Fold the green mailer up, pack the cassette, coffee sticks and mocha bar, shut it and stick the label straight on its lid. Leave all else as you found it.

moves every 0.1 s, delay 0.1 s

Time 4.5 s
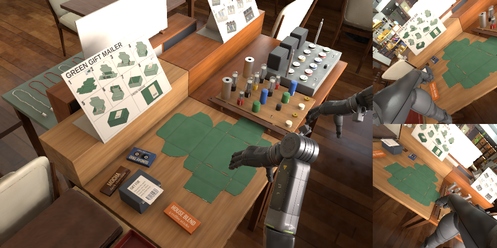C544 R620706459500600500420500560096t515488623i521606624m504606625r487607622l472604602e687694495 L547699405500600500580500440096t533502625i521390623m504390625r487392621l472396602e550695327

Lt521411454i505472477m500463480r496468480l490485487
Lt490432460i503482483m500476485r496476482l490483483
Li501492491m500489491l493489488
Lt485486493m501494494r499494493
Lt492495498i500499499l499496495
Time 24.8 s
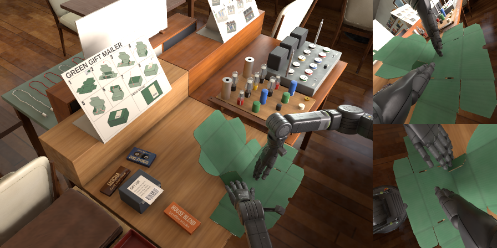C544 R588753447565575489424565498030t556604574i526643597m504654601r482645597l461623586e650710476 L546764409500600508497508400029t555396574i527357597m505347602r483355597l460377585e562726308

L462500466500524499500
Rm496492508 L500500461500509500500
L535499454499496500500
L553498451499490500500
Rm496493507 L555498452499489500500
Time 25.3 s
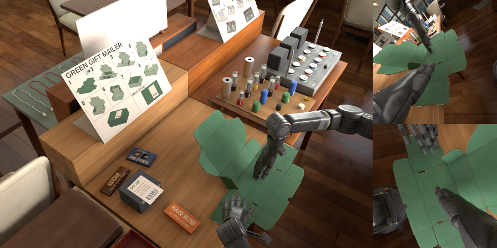C544 R588753447564576489424565498029t556604574i526643597m504653602r482645597l461623586e650710476 L543764390502600508476508403030t555396574i527357597m504347602r483355597l460377585e563720296

L554498454499490500500
L554500459500492499500
Rm497492509 L554503467501496499500
L554508478502502498500
L553511488503507499500
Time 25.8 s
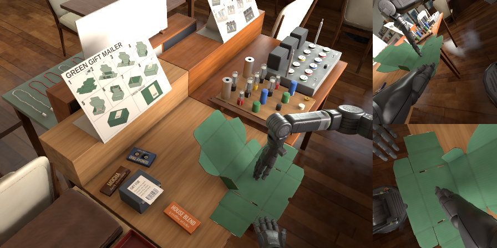C544 R589753447565575489424565498030t556604574i526643597m504654601r482645597l461623586e650710476 L569764370500600509489509401030t555396574i527357597m504347602r483355597l460377585e575703269

Rm497492509 L551517498504508498500
Rm497491509 L544525510505506498500
L538534521505503498500
Rm497490510 L532540530505500499500
Rm497491509 L527539535505497499500
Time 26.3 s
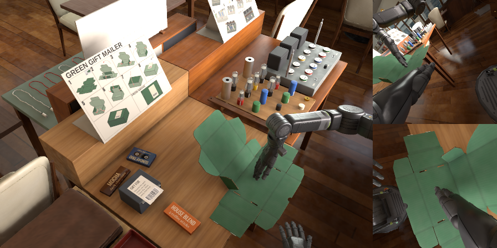C544 R589753447565575489424565498030t556604574i526643597m504654601r482645597l461623586e650710476 L591776373504599516480517403030t555396574i527357597m504347602r483355597l460377585e577707268

Rm497491509 L521533539505494499500
L516523542504492500500e517557526
Rm497491509 L511513544504489500500e521554528
Rm497490510 L508503541503489500500
L506492533503490500500
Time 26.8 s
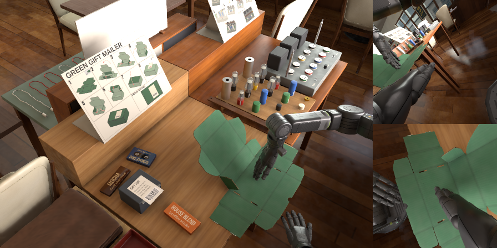C544 R588753447565576489424565498030t556604574i526643597m504654601r482645597l461623586e650710476 L599788392502597524492524403030t555396574i527357597m504347602r483355597l460377585e584736280

L504480522502491500500
L502471512501493500500
Rm497490510 L499467510501494501500
L494466513500493501500
L489470517500492501500l500498497
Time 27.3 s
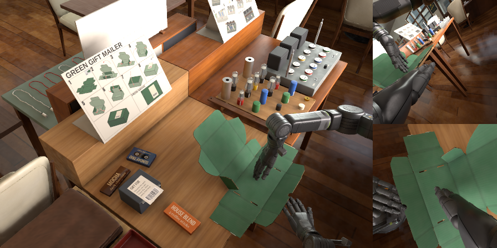C544 R588753447565576489424565498030t556604574i526643597m504654601r482645597l461623586e650710476 L600778400499597526505526404030t555396574i527357597m504347602r483355597l460379587e589747288

Rm497489510 L485475522500491501500
L483483525500490501500l499496496
Rm497489511 L481490529500488500500r499499499l499497497
Rm497488511 L481497529497487500500r497498498l498496496
Rm497488512 L482502528493487499500
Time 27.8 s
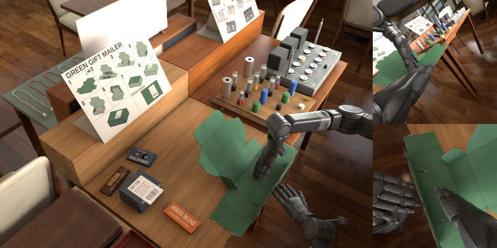C544 R588753447565576489424565499030t556604574i526643597m504654601r482645597l461623586e650710476 L593769411495597525522526406030t555396574i527357597m504347602r485358600l460377585e589753301

Rm497488512 L489501517492492498500r495496496l499500500
L500495498496500499500r495496496l501502502
L507492477499508500500r495498498
L505494462499511500500
L497500455497512499500r497500499
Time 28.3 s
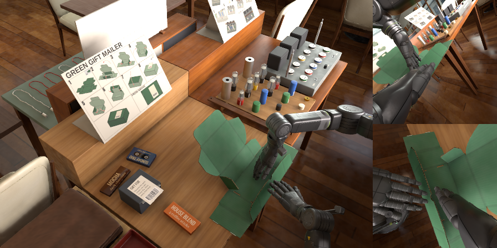C544 R588753447564576489424565498030t556604574i526643597m505654601r482645597l461623586e650710476 L592766411495598520524520405030t555396574i527357597m504347602r482354596l460378585e588755309

L489504454495511499500
Rm497488512 L484507455494510499500r499500500
L481508457493509498500r499500501
L483507465494507498500r500501502
L489504481r502502502
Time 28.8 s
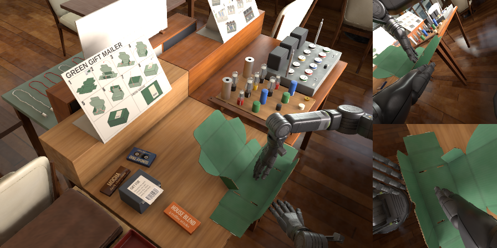C544 R588753447564576489424565498030t556604574i526643597m504653602r482645597l461623586e650710476 L586769389499599512508512401030t555396574i527357597m504347602r480354596l461377585e582738284

hold
Lr502500500
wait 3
L499500501
hold
L499500501
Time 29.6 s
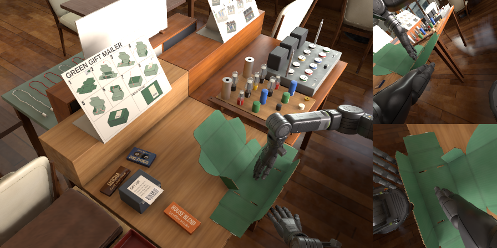C544 R588753447564576489424565498030t556604574i526643597m504653602r482645597l461623586e650710476 L584769386500599511507511401030t555396574i527357597m504347602r482355597l461377585e580732279

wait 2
L486502484499503500500
L472504467499506500500
L463504458498507500500
L468502465499506500500
L481499492
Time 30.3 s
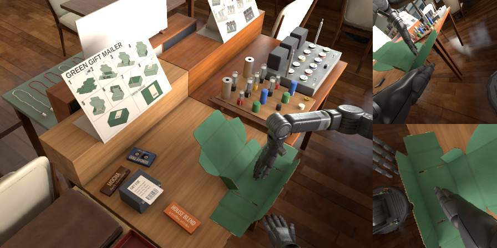C544 R588753447564576489424565498029t556604574i526643597m504653602r482645597l461623586e650710476 L576771376500600509500509400030t555396574i527357597m504347602r482355597l461377585e579717270

L490496516499502500500
L481491528499506500500
L462486526499512501500
L451485526500522500500r500499499
Rm497487512 L452488531500530500500r498499498
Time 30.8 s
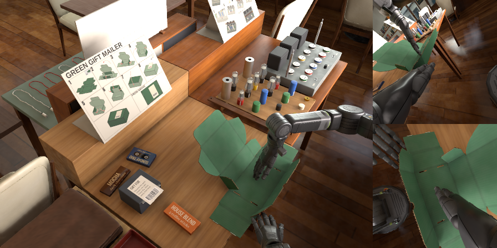C544 R588753447564576489424565498030t556604574i526643597m504654602r482645597l461623586e650710476 L565768379501600508490508401030t555396574i527357597m504347602r484356598l461377585e575719276

L462494540502534499500
L475499546504532498500m498499499
Rm498488511 L494507546506525497500r500500501
L510513539506517497500
L522517523504511498500m499498498r501501501
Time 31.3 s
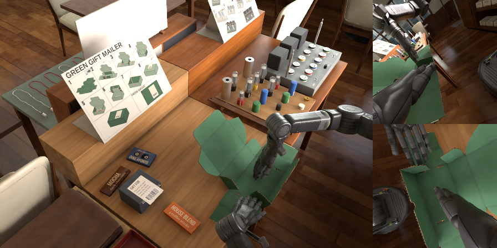C544 R588753447564576489424564498029t556604574i526643597m505652603r482645597l461623586e650710476 L549766396508599511445514418029t555396574i527357597m504348603r482354597l461377585e564730306

Rm497489510 L523516508501507500500m500499499
L506506499500501501500
L487493496499495501500r500501500
L480485487498488501500i500501501r500501500
Rm496489511 L487486475496483502500r499496495
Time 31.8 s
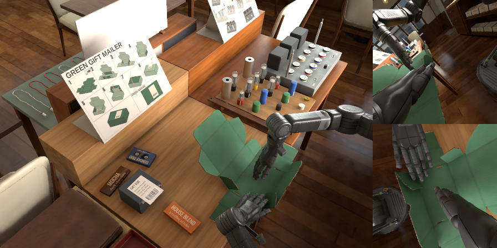C544 R588753447564576489424564498029t556604574i526643597m505653602r482645597l461623586e650710476 L553770402511598514439518423030t555396574i527356596m504346601r483359602l461377585e565733311

Rm496489511 L499490460494477503500
R506509501 L505487456492474504500
R500502501 L500469469485476506500
R495491502m496490510 L491448491477479507500r500501500
R496476504499500493500e485479494 L497431519469479506500
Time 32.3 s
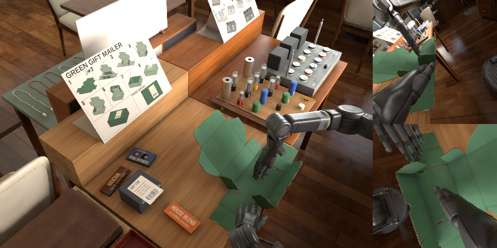C544 R588753447565575489424565499029t556604574i526643597m504653603r482645597l461623586e649710476 L551763385502600504469504405030t555396574i527357597m504346601r482358601l461377585e568725291

R503465509500498498500m500498501e497470506 L513429538466478504500r500497496
R520469526501493508500m503506494e526477526 L529440554466478503500e469460608
R538484544503488516500m503508492e556492539 L536458561468479501500e481447608
R549497558503485522500m502508492e578504543 L538482565471480500500e496443598
R549504563503484524500e587511536 L535501564476482498500e509451588
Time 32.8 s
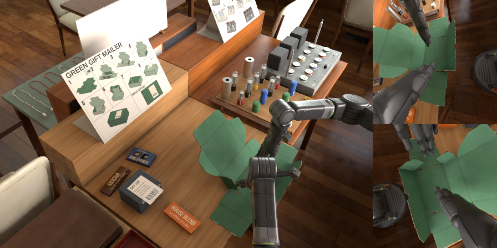C544 R592742457561579495421561493027t556604574i526643597m503649607r482645597l461623586e656701483 L556735401504589454503454411030t555396574i527357597m504346601r483359602l461377585e553708330

R542512570501482526500e589517524 L529519556483483494500e517472571
R533520574498481527500e583519513 L522530545490485492500e520497554
R521527576494480527500e565518503 L515535530495488492500
R511533574492480527500 L510535518498492493500
R494536562492482523500 L505529506500495496500
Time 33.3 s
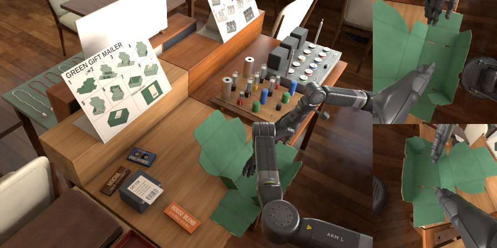C544 R609750491522597506409523466029t556604574i526643597m504653602r482645597l461623586e695708494 L570742425527571435519430431030t555396574i527357597m504346601r483358602l461377585e559697361

R478538548494485517500 L503525499
R467535530496489511500 L502519494
R466530519498492506500 L501514492
R468526513498494504500 L502516490
R472521510499495503500 L502516491
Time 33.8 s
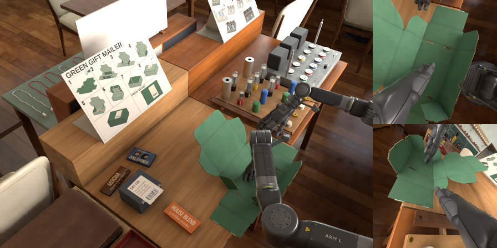C544 R599767513495600496416494446029t556604574i526643597m504653602r482645597l461623586e684717490 L572752426531572438520431430030t555396574i527357597m505346602r483358602l461377585e560703361

R482513505 L501515493m499501502
hold
R498499500501499500500
Lm498504504
L501511496m498505505
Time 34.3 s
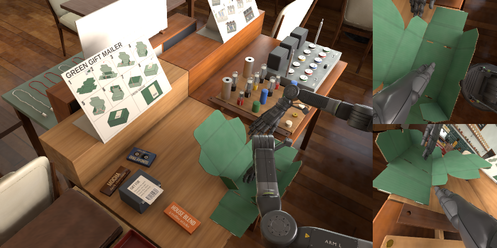C544 R591772515492600495419491443029t556604574i526643597m504653602r482645597l461623586e670717486 L572753425530576442522435427030t555396574i527357597m506345601r483358602l461377585e558704357

Lm498504504
Lm498502502
R499500500
R498500500 Lm497502502
hold
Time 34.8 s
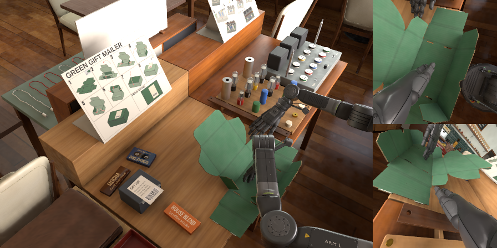C544 R591772515492600495419491442029t556604574i526643597m504653602r482645597l461623586e670717486 L572753425530576442522436427030t555396574i527357597m505346601r483358601l461377585e558704357

Lm497503503
hold
hold
R493500485 Lm497504504
R489498471500499500500
R495490465500497500500
